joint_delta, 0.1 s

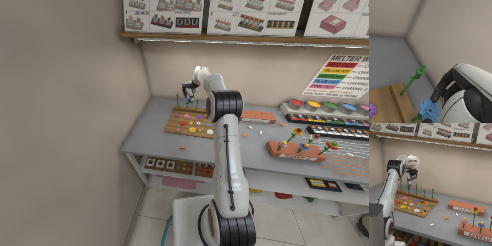R joints 3 41 64 7 48 -44, 849 24 117, 0 0 -100, 95 30 0, 24, tips 23 35 155, 24 95 156, 9 64 89, -14 60 80, -31 60 72. Torso joints 419. Base. Camera 23 147 688, 70 -8 -71, -12 -99 0

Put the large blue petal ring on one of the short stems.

R500502511510484497485t500506498i500495499m500499500r500500500l501500500 B500500500
